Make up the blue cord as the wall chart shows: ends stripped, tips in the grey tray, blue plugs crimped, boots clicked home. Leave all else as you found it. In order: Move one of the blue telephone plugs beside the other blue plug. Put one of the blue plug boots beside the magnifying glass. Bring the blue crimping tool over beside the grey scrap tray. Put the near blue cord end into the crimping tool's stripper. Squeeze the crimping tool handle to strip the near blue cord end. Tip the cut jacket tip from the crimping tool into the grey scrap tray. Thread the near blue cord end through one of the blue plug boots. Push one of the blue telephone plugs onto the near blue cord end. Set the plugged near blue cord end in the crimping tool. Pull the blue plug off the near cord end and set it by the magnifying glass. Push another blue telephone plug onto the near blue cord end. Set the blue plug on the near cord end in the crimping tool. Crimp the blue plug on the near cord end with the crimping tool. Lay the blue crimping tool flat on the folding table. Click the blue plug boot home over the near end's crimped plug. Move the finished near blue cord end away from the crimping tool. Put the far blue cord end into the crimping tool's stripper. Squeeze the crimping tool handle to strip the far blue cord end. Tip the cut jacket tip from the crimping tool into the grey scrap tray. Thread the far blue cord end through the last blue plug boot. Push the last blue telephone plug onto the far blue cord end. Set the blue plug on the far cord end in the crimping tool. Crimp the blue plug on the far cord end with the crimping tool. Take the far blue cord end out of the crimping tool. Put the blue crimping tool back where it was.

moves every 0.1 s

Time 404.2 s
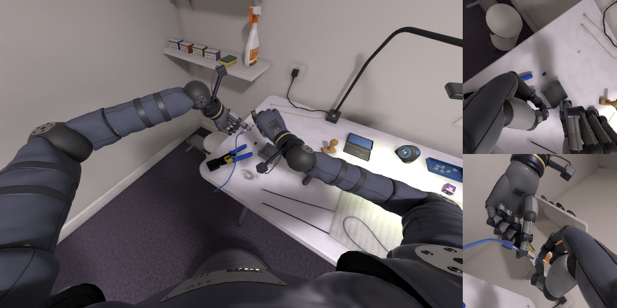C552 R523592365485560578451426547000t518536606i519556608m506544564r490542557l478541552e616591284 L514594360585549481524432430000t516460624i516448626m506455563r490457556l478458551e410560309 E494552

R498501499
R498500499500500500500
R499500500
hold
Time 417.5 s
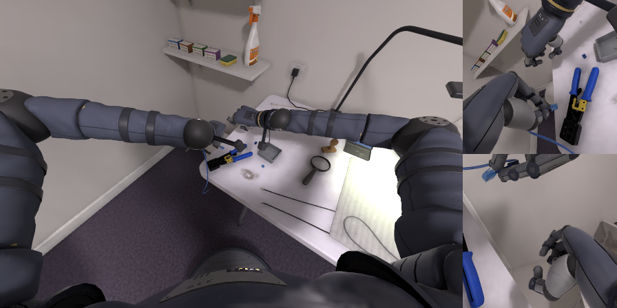C552 R506613384481583553410464524008t518530606i518564608m506543574r490540566l478539560e602558313 L487607351490597520470516406000t516461624i517448626m506455563r490457556l478458551e406542308 E494552

R485510503497494495500e477474516 L493512496510509512500
R485511502497494495500e473474516 L493512495510509512500e502501502
R485511501498494495500e469474516 L495512495510510512500
R485512501498495495500e466471514 L495512496510510512500t502491498
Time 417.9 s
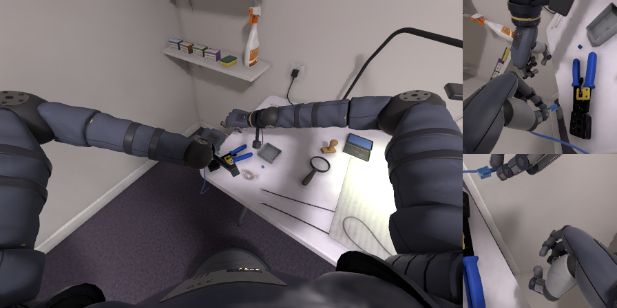C552 R499619385483586548405472516008t518530606i518564608m506543574r490540566l478539560e590547321 L483612350476590537453523415000t515461624i517448625m506455563r490457556l478458551e408543309 E494552

R485512500497495495500e461471513 L495513496510510512500
R485512500497494495500e459473510 L495513496510509512500
R486512500498494495500e457477508 L495513496509509512500
R487512498497494495500e458483506 L496514496509510512500
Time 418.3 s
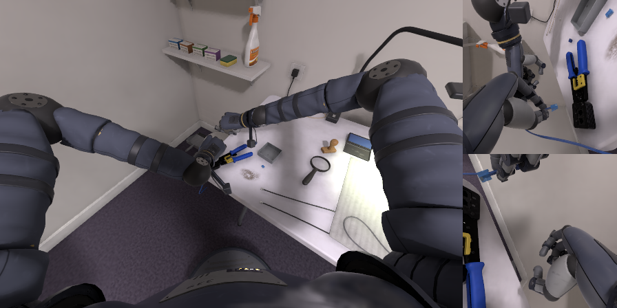C552 R493624385485589543403479509008t518530606i518564608m506543574r490540566l478539560e572536325 L481617349468578554437524426000t516461625i517448625m506455563r489457556l478458551e410545310 E494552

R488512498497495495500 L496515497510510512500e503514502
R489513497498495495500e473499503 L497515497510510512500e498522500
R490514496498495495500e482506503 L497514498510509512500e496525499
R492514495498495496500e487508502 L498515498510509512500e496522498
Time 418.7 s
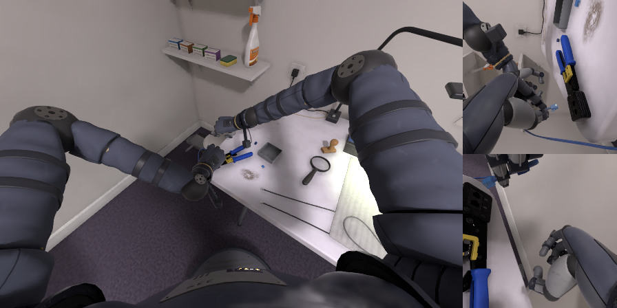C552 R488630383489591539401487501008t518530606i518564608m506543574r490540566l478539560e560534327 L479623348464562569423521440000t516461625i517448625m506455563r490457556l478458551e411553310 E494552

R494512496498495497500e490508502 L498515498510510512500e497523497
R496510497498496497500e492508502 L499514498509509511500e496522496
R497506498e496505501 L499509498505506506500
Re499501500 L500503500502502502500
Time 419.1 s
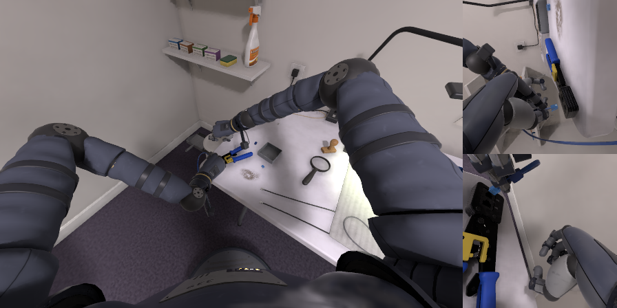C552 R486634382490593536400491496008t518530606i518564608m506543574r490540566l478539560e557537327 L479628348465548580413516453000t516461625i517448625m506455563r490457556l478458551e409561309 E494552

L500500500
hold
hold
hold
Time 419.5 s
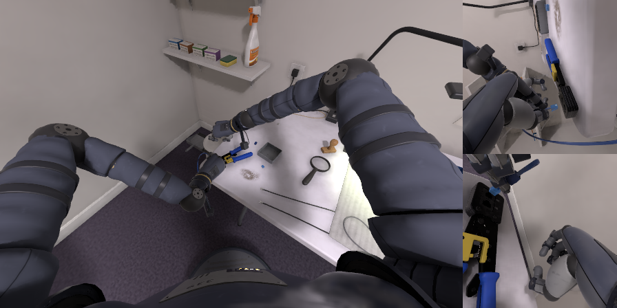C552 R486634382490593536400491496008t518530606i518564608m506543574r490540566l478539560e556538327 L479628348465548581413516453000t516461625i517448625m506455563r490457556l478458551e409561309 E494552

hold
hold
hold
hold
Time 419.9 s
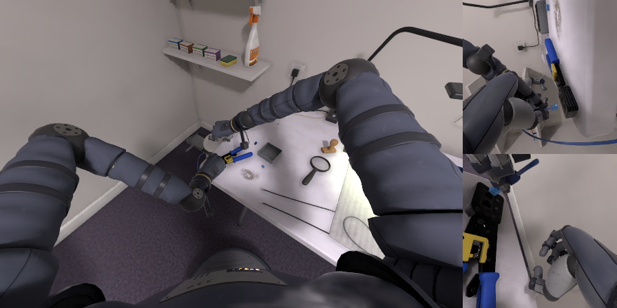C552 R486634382490593536400491496008t518530606i518564608m506543574r490540566l478539560e556538327 L479628348465548581413516453000t516461625i517448625m506455563r490457556l478458551e409561309 E494552

hold
hold
hold
hold
